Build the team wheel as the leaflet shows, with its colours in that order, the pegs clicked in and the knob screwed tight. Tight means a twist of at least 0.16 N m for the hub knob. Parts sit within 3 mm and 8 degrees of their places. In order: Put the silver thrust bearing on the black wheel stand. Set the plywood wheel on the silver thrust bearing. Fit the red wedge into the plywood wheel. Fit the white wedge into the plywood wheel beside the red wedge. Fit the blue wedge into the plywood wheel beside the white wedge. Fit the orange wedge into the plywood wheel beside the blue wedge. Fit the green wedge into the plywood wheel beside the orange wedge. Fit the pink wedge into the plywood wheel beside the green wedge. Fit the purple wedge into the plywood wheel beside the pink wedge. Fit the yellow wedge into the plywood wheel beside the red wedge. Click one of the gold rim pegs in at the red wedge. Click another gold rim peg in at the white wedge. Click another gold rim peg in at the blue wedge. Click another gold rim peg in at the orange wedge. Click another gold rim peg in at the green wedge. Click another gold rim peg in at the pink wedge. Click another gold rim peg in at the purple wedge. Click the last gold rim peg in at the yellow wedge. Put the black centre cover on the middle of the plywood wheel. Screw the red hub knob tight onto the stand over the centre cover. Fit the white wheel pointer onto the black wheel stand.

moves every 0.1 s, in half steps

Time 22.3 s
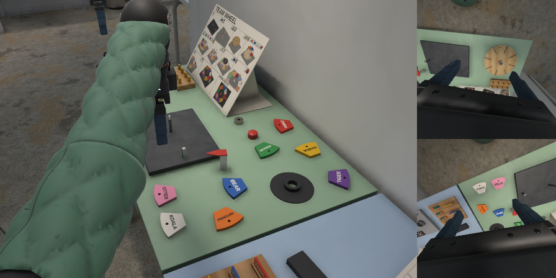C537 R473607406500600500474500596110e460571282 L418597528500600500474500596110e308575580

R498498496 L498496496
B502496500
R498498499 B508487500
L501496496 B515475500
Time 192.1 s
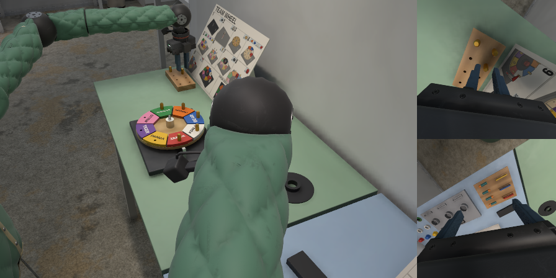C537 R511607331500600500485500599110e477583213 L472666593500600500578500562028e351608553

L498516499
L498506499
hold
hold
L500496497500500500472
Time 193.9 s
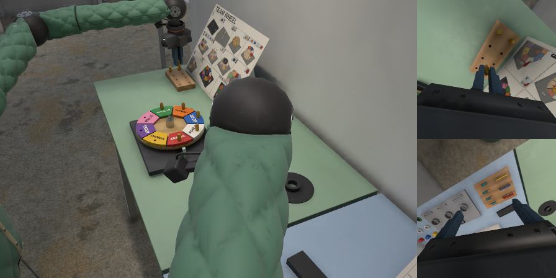C537 R511607330500600500485500599110e477583213 L468653578500600501573499568011e344608553

L461484357497478500500
L460490354497476500500
L460490354497476500500
L459492356499476502500
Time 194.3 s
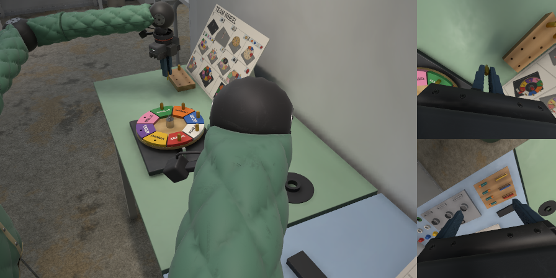C537 R511607331500600500485500599110e478583213 L460651549501600501561499579011e334613553

L459494356499478502500e490496497
L461494357497478500500
L461494357497478500500
L460502364497480500500
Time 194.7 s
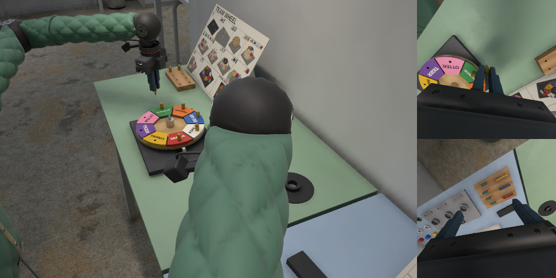C537 R511607330500600500485500599110e478583213 L452650520501600501548499588011e332613552

L467506382497486500500
L473512409497490500500
L482516434
L489514464499498502500
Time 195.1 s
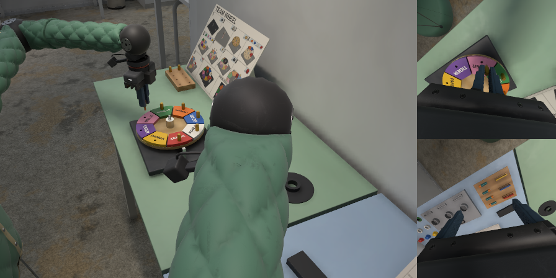C537 R511607331500600500485500599110e478583213 L447653501501600500541499591011e333613553

L497508485
hold
hold
L497496498
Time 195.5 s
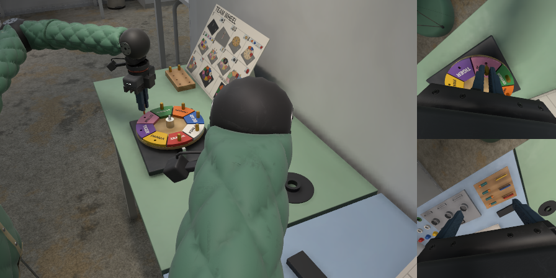C537 R511607331500600500485500599110e478583213 L447654499500600500541500591011e333613553

hold
hold
hold
L500504497
L500510497
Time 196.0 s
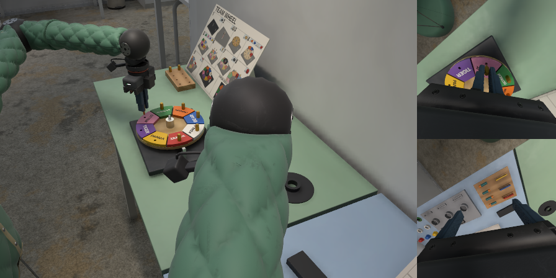C537 R511607330500600500485500599110e478583213 L447655499500600500541500591011e333613553

L498510496
L500508497
L500508497
L498508499
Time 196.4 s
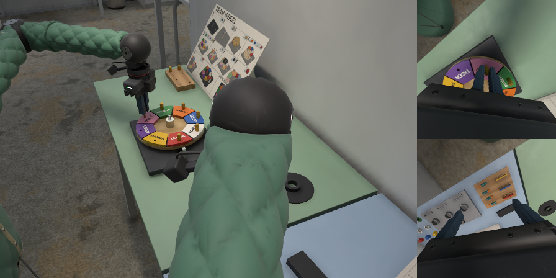C537 R511607331500600500485500599110e478583213 L447658499500600500541500591011e333613553

L497506498
L497504498
hold
hold
hold
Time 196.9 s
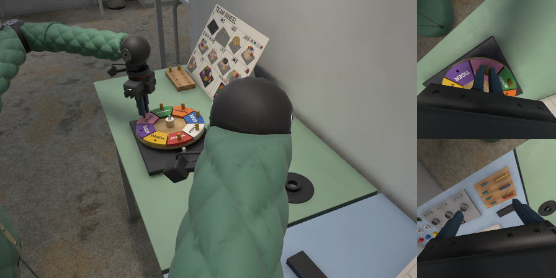C537 R511607330500600500485500599110e478583213 L447659499500600500541500591011e333614553

L500506497
L500512497
L500516497
L498512499
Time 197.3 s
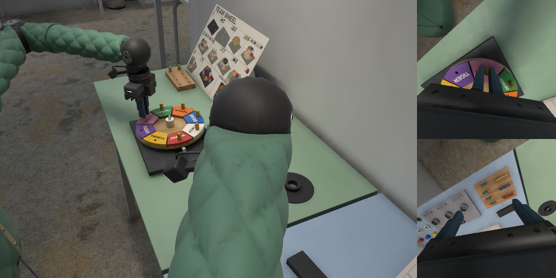C537 R511607330500600500485500599110e478583213 L447660499500600500541500591011e333614553

L498512499
L498512499
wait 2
L498500499
L498496499
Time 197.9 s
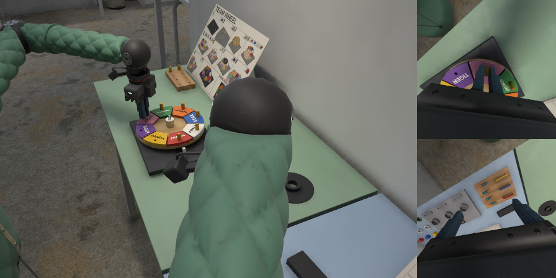C537 R511607330500600500485500599110e478583213 L447662499500600500541500591011e333614553

L500494497
hold
hold
hold
L498498499500500500517
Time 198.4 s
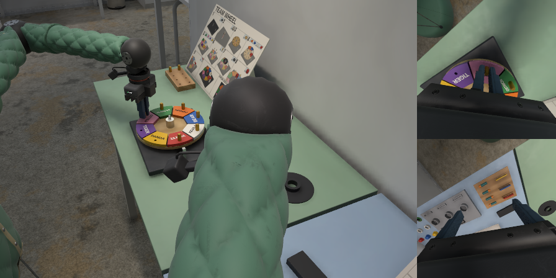C537 R511607331500600500485500599110e478583213 L447661499500600500541500591011e333614553

hold
hold
hold
L500496497
hold
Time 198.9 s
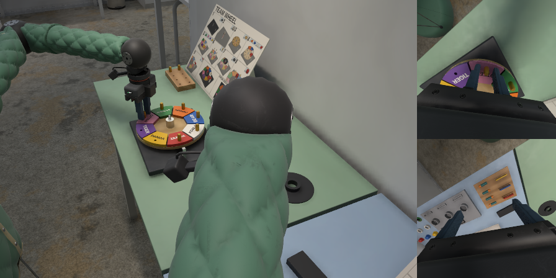C537 R511607331500600500485500599110e478583213 L447661499500600500541500591028e333614553

L500490497
L498480499
L500460513
L502436537
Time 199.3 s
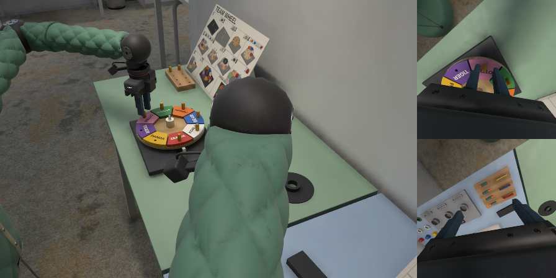C537 R511607331500600500485500599110e478583213 L447656501500600500541500591028e333614553

L507436573
L514460611500498500500
L516484638
L517498646
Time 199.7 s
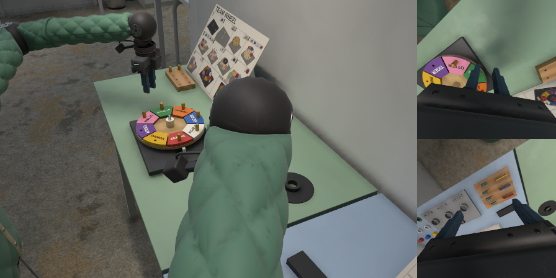C537 R511607331500600500485500599110e478583213 L450649525500600499540501592028e329616552

L517504643503498500500
L518506642503496500500
Re505502504 L517506643e514488501
L517506643
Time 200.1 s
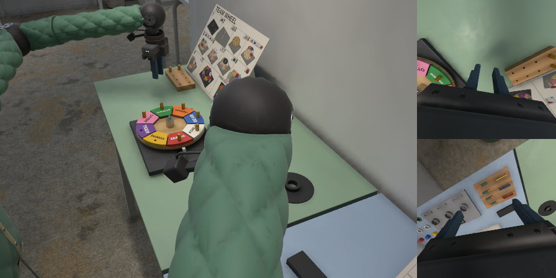C537 R511607331500600500485500599110e478583213 L454651553500600499538501592028e328616552

L519506653503498500500
L518512655
L516514638503498500500
L516514625e546472502
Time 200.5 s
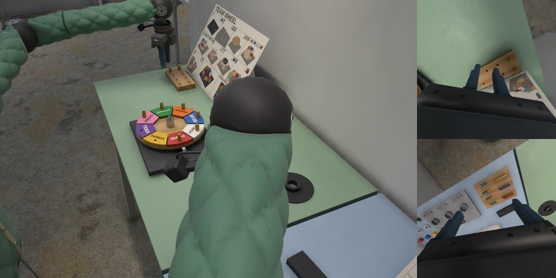C537 R512607331500600500485500599110e478583213 L457654584500600499537501593028e334613553

L513516598
L509518574
L504518541
L503512520
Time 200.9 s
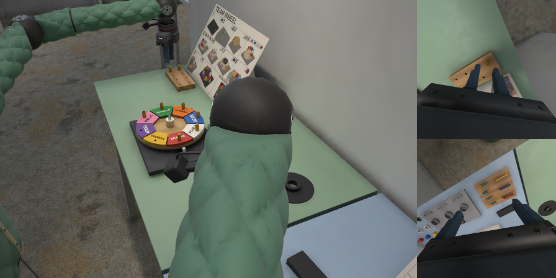C537 R511607331500600500485500599110e477583213 L459658598500600499537501593028e340610553

L501504506
hold
hold
L498504496
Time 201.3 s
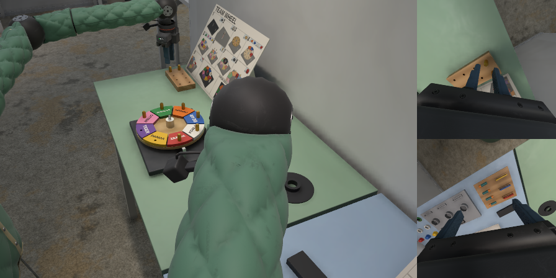C537 R511607330500600500485500599110e477583213 L459659598500600500537500593028e340610553

L500512497
L498524499
L498532499
L497534498
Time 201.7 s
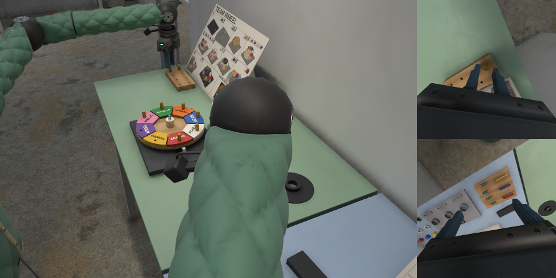C537 R511607331500600500485500599110e477583213 L459665598500600500537500593028e340611553

L498526499
L498516499
L500506497
hold
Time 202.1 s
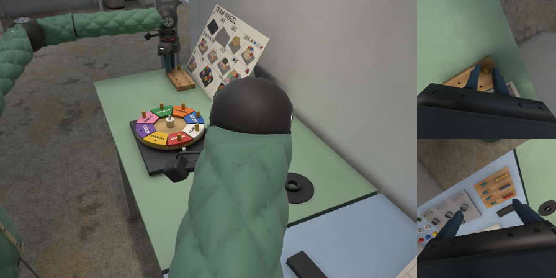C537 R511607331500600500485500599110e477583213 L459669598500600500537500593028e340612553

L498496496
hold
hold
L498496499500498500472
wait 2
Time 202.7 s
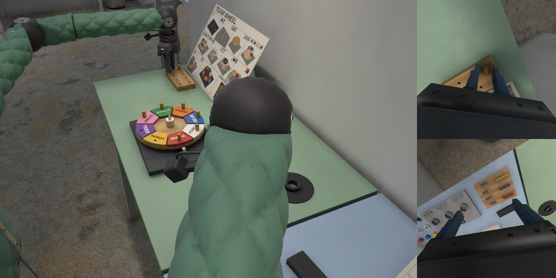C537 R511607331500600500485500599110e477583213 L459669598500600500536500593028e340612553

hold
hold
hold
hold
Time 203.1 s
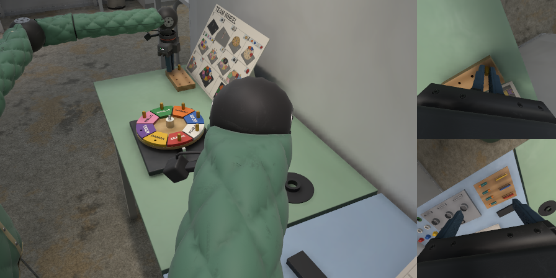C537 R511607331500600500485500599110e477583213 L459669598500600500536500593011e340612553

hold
L498492499
L498484499
L496470495
L492440481
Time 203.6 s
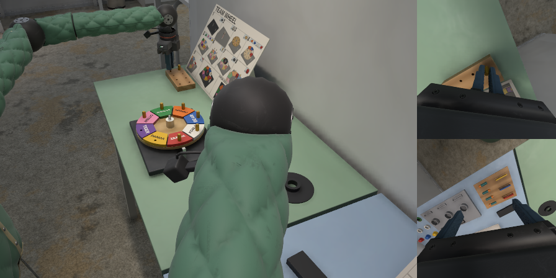C537 R511607331500600500485500599110e477583213 L459665598500600500536500593011e340612553

L483416462500496500500
L469426426500492500500
L452452391500488500500
L444476372500484500500
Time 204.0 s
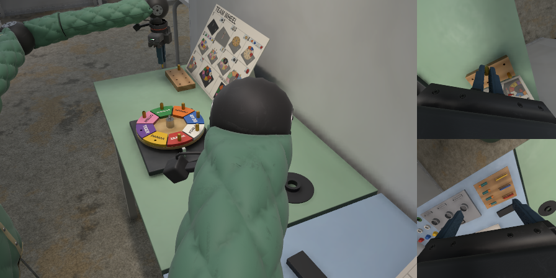C537 R511607330500600500485500599110e477583213 L452653581500600501530499595011e331615552

L444486369497484500500
L445490365497482500500
L446494363497482500500
Re507500508 L451494362497482500500e469528491
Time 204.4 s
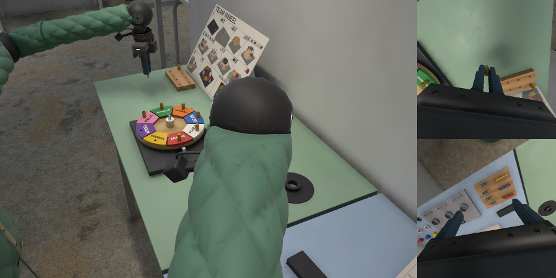C537 R511607330500600500485500599110e478583213 L441651554501600501518499598011e318623550

L458494357497482500500e479522494
L468492350497480500500e492514497
L477494349499480502500
L495492355499482502500
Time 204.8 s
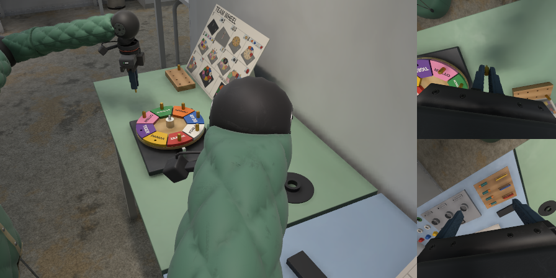C537 R511607330500600500485500599110e478583213 L435650525501600501504499600011e315626549

L509494356499482502500
L523494354497482500500
L534494363497484500500
L538500373497486500500e599428512
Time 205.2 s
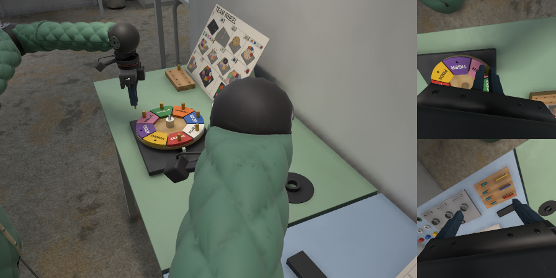C537 R511607330500600500485500599110e478583213 L441650497500600501492499600011e327616552

L536506387497490500500e597432508
L525510414498494499500e579448502
L518516441498496499500e557466501
L508514466
